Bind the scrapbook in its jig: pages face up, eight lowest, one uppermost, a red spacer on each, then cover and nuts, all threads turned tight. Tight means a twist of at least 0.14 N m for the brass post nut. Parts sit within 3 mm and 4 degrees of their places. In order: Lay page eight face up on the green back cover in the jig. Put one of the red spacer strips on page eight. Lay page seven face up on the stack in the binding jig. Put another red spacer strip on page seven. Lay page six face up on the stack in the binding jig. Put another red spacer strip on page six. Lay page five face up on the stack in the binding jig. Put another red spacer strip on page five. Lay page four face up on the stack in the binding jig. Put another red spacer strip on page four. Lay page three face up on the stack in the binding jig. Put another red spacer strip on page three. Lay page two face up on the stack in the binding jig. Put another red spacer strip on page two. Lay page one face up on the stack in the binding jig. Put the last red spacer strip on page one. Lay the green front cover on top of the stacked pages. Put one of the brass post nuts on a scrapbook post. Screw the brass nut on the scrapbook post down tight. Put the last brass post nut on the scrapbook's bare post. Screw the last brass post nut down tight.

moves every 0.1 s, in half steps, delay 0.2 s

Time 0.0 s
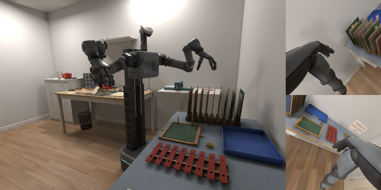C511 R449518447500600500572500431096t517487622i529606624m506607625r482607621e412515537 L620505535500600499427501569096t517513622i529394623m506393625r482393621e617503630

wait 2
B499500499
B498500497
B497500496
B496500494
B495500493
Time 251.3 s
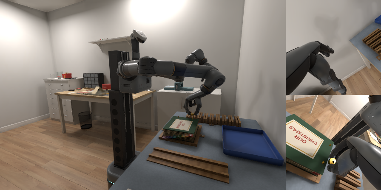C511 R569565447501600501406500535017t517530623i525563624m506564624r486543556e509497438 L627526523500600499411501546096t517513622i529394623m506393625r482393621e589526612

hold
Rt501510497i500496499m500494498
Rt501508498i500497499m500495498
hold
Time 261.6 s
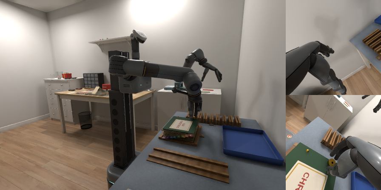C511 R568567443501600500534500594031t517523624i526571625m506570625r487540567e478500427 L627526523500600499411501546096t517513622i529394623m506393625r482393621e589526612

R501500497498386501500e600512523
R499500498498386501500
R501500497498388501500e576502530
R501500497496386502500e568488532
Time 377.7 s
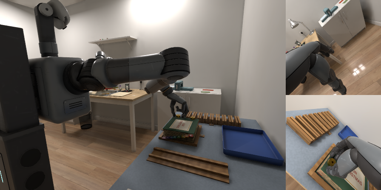C511 R551568452500600499598500482030t517524623i526570624m506570625r487540566e526498370 L442526546501600500449501414096t517513622i529394623m506393625r482393621e351527513

R497498499503388501500
R499498498503398501500
R499498498503414501500
R501500497501426502500
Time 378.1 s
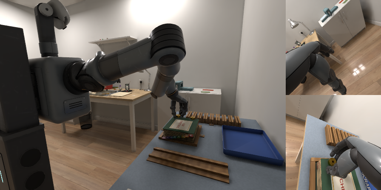C511 R550568452500600499575500566030t517524623i526570624m506570625r487540567e516483354 L442526546501600500449501414096t517513622i529394623m506393625r482393621e351527513

R502500499501434502500
R502498499502440499500
R502498499502444499500
R502500499500444500500
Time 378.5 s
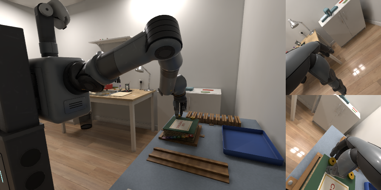C511 R551568451500600500534500594030t517524623i526570624m506570625r487540567e515481353 L442527546501600500449501414096t517513622i529394623m506393625r482393621e351527513

R500500500498440501500
R498500501498434501500
R497498499501428502500
R497498499501422502500e527526540
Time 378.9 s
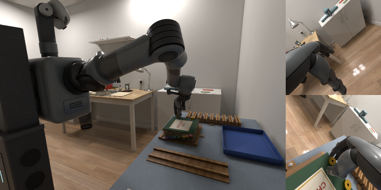C511 R551568451501600499491501600030t517524623i526570624m506570625r487540567e518484356 L442527546501600500449501414096t517513622i529394623m506393625r482393621e351527513

R497500499500406500500
R500500500500392500500
R502502499499388503500
R502502499498388501500e525548588
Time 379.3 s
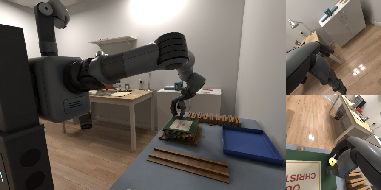C511 R551568451501600500438500579030t517524623i526570624m506570625r487540567e522489363 L442526546501600500449501414096t517513622i529394623m506393625r482393621e351526513

R501502497497388499500
R502500499499388498500
R502500499497388499500e501524576
R502500499497388499500
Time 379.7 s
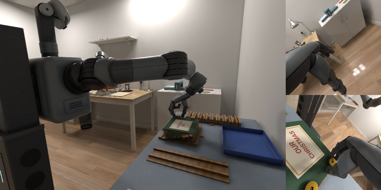C511 R551568451500600501400500498030t517524623i526570624m506570625r487540567e529501384 L442527546501600500449501414096t517513622i529394623m506393625r482393621e351527513

R504500498497388499500
R502502499499406498500
R502500499498446496500
hold
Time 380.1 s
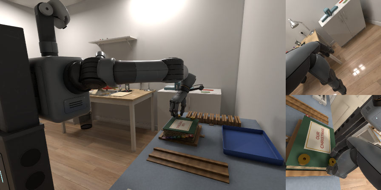C511 R551568451499600501430500428030t517524623i526570624m506570625r487540567e528504395 L442527546501600500449501414096t517513622i529394623m506393625r482393621e351526513

hold
hold
R500502500
R499502498t500502500i500499500m500497500
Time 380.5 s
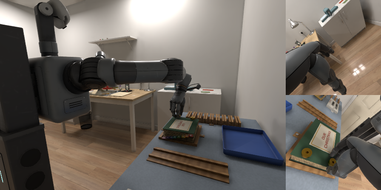C511 R551568451500600500436500423030t517524623i526570624m506570625r487540567e528504395 L442527546501600500449501414096t517513622i529394623m506393625r482393621e351526513

R499502498t500505500i500496500m500495500
Rm500495500
Rt500504500i500496500m500495500
Rt500499500i500496500m500495500
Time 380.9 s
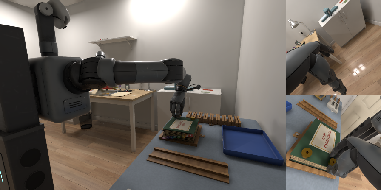C511 R551568451500600500436500423023t517527624i525567624m506566625r487540567e528504395 L442527546501600500449501414096t517513622i529394623m506393625r482393621e351526513

Ri500496500m500499500
Ri500496500
Ri500496500
R500500500i500498500
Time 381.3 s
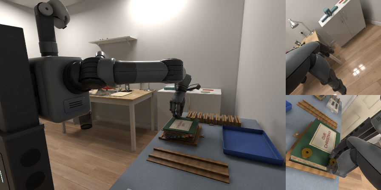C511 R551568451500600500436500423021t517526624i525562625m506564625r487540567e528504395 L442527546501600500449501414096t517513622i529394623m506393625r482393621e351526513

Rt500505499m500497499r500500499
Rt500509498i500497499m500495498r500500497
hold
R500500500500508500500t500508498m500495498r500500497
R500500500500546500500r500500497e501492493 Le500502500
R497500499500586500500t501508498i500496498r500500497
R497500499500606500500t501509498m500494498r500500497
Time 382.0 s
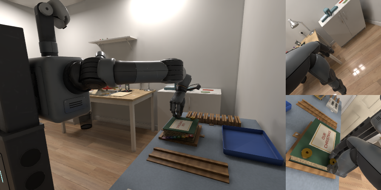C511 R551568451500600500431500428018t517528623i525561624m506563624r487541563e528504395 L442527546501600500449501414096t517513622i529394623m506393625r482393621e351526513

R499500498500610500500i500496499r500500497
R500498500502612499500t501510498e495470426
R498500501502612499500t502511498i500495499m500493498r500501497
R498500501500612500500t502511497i500494498m500492497
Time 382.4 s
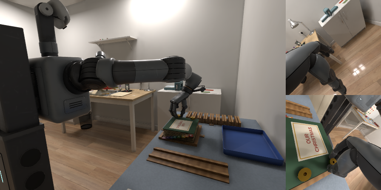C511 R551568451500600499400500497017t517529623i525561624m506563625r487541559e528500383 L442527546501600500449501414096t517513622i529394623m506393625r482393621e351527513

R498500501500612500500
R500500500502612499500t501511497r500501499
R500500500502608499500
R502500499502594499500
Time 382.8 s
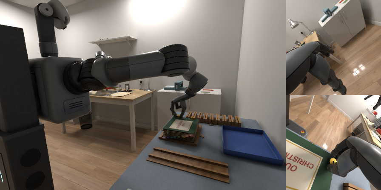C511 R550568451500600499430501572017t517529623i525561624m506563625r487542557e524491365 L442526546501600500449501414096t517513622i529394623m506393625r482393621e351527513

R502502499501580497500
R503502496499570498500
R503500496499564498500
R503502496499560498500
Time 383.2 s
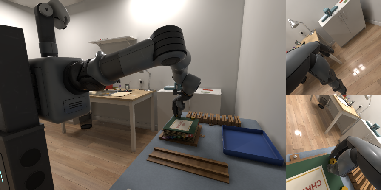C511 R550568452500600499489501599017t517529623i525561624m506563625r486542556e517484356 L441527546501600500449501414096t517513622i529394623m506393625r482393621e351527513

R503502496501556497500
R501500497502556499500
R501502497500560500500
R501502497499564498500
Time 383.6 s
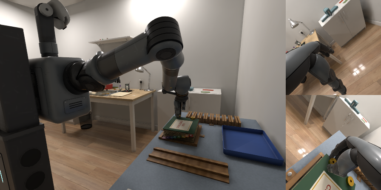C511 R550568452500600500533501594017t518529623i525562624m506563625r486542556e515481353 L441527546501600500449501414096t517513622i529394623m506393625r482393621e351527513

R501500497498570496500
R503500496499582498500
R503500496499596498500
R503500496498608496500e540550551
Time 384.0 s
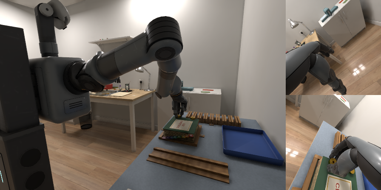C511 R550568452499600500569501573017t517529623i525562624m506563625r486542556e516482353 L442527546501600500449501414096t517513622i529394623m506393625r482393621e351527513

R503500496496612497500
R503500496497612499500
R503500496497612499500
R500498496497612499500
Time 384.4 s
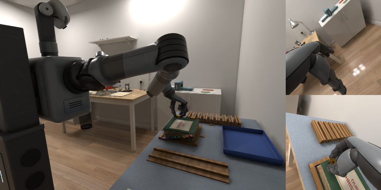C511 R551568452500600501600500505017t518529623i525562624m506563624r486542556e523492363 L442526546501600500449501414096t517513622i529394623m506393625r482393621e351526513

R500498496497610499500t500511497i500495499m500494498e514542583 Le500502500
R498498496497582499500t500505499i500498500m500497499
R498498496497536499500t500501500i500501500m500501500
Rt500499500
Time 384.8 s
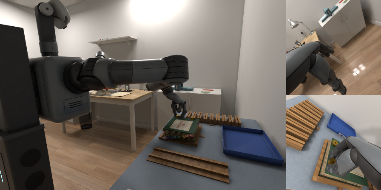C511 R551568452500600501565501424017t518529623i525561624m506563624r486542556e529504383 L442527546501600500449501414096t517513622i529394623m506393625r482393621e351527513

Rt500499500i500502500m500502500
Rt500498500i500502500m500502500
R500500500t500498500i500503500m500504500
R500500500500500500500t500497500i500504500m500504500
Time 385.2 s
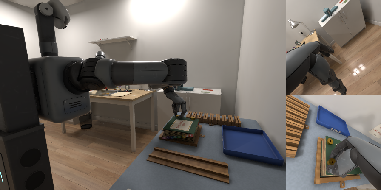C511 R551568451500600500558500419021t518526624i525563624m506564624r486542556e529505384 L442526546501600500449501414096t517513622i529394623m506393625r482393621e351527513

Ri500503500
Rt499499500i500503500m500503500r500499503
Ri500503500r500498506
R500500500500472500500r500498506
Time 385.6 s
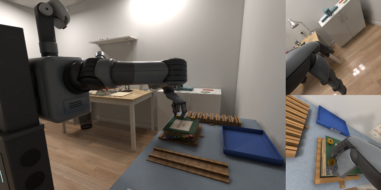C511 R551568451500600500558500419028t518523624i525567624m506568625r486542556e529505384 L442527546501600500449501414096t517513622i529394623m506393625r482393621e351527513

R500500500500428500500r500499506
R499500498500398500500r500500505
R497500499501390502500r500500503
R497500499503388501500
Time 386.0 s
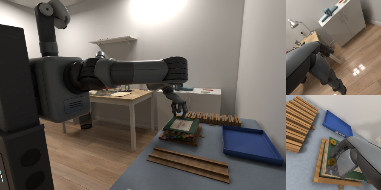C511 R551568452500600500576500435030t517523624i526569624m506570625r487540563e528503379 L442527546501600500449500414096t517513622i529394623m506393625r482393621e351527513

R497500499503388501500
R497500499501388502500
R497500499501390502500t499500500
R499498498503398501500
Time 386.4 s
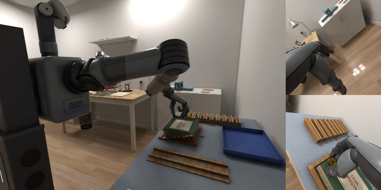C511 R551568452500600499598500522030t517523624i526570624m506570625r487540566e520488358 L442527546501600500449501414096t517513622i529394623m506393625r482393621e351527513

R499498498503414501500
R501500497503424501500
R502500499503432501500r500500501
R504500498502440499500
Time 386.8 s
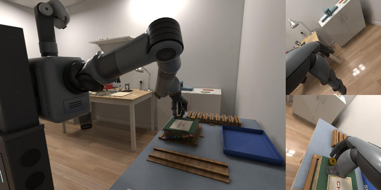C511 R550568451500600499560501580030t517523624i526570624m506570624r487540566e515481353 L442527546501600500449501414096t517513622i529394623m506393625r482393621e351527513

R502500499500442500500
R502500499500444500500
R500500500500442500500
R497500499500436500500
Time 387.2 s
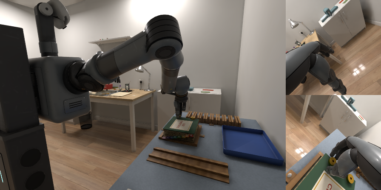C511 R551568451500600499519501598030t517524624i526570624m506570624r487540567e516482354 L442526546501600500449501414096t517513622i529394623m506393625r482393621e351527513

R497500499501430502500
R498500501501422502500
R500498500501406502500e533540555
R500500500498394501500
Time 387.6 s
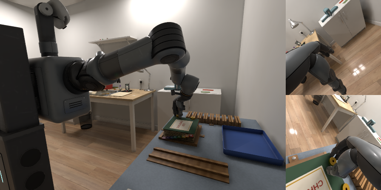C511 R551568451501600500478500598030t517524624i526570624m506570624r487540567e519485357 L442526546501600500449501414096t517513622i529394623m506393625r482393621e351527513

R501498502500390500500
R501502497498388501500
R503500496497388499500e519542589
R502500499497390499500
